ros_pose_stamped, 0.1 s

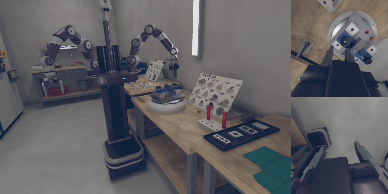R 269 -479 255, 0 0 -100, 0 -100 0, 94. L 307 482 251, 1 0 -100, 51 -86 1, 39. Base. Camera 1553 -272 537, -89 34 -30, 37 93 -6
right_pose: {position: {x: 0.2693, y: -0.4792, z: 0.2546}, orientation: {x: -1.000, y: 0.000, z: 0.001, w: 0.001}}
right_gripper: {position: 0.0940}
left_pose: {position: {x: 0.3075, y: 0.4824, z: 0.2513}, orientation: {x: 0.964, y: 0.264, z: 0.003, w: 0.003}}
left_gripper: {position: 0.0389}
base: {forward: 0.0000, left: 0.0000, turn_left: 0.000}

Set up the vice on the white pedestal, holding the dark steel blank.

right_pose: {position: {x: 0.2692, y: -0.4789, z: 0.2547}, orientation: {x: -1.000, y: 0.000, z: 0.000, w: 0.000}}
left_pose: {position: {x: 0.2979, y: 0.5078, z: 0.2385}, orientation: {x: 0.933, y: 0.360, z: 0.000, w: -0.001}}
base: {forward: -0.0002, left: 0.0000, turn_left: 0.000}
